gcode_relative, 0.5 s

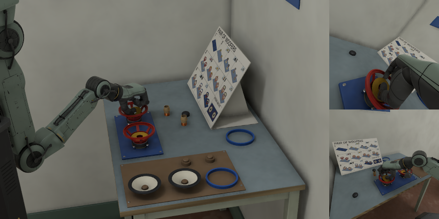R 581 -155 55, 31 -12 -94, 89 -33 33, 4, tips 22 39 128, 24 72 130, 8 53 82, -13 50 72. Base. Camera -947 -1022 999, 79 39 -48, 42 -91 -5

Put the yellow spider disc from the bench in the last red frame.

G91 G1 X-1.3 Y1.0 Z-2.3 A0.0 B0.0 C0.0 S1.3
